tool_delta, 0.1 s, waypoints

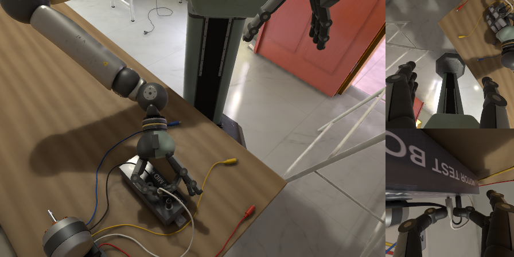R -35 570 253, 13 45 -88, 99 -1 14, 7, tips 0 -12 130, 23 78 145, 0 12 129, -23 89 140. L 212 288 485, 0 100 0, -100 0 -7, 126, tips 0 76 145, 23 -74 147, 0 -74 147, -23 -74 147. Base. Camera 634, 6 78 62, 100 -7 0

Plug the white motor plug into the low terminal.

R510499503500501500493t500517488i500500500m500477485r500499501 L501500500 B500500500
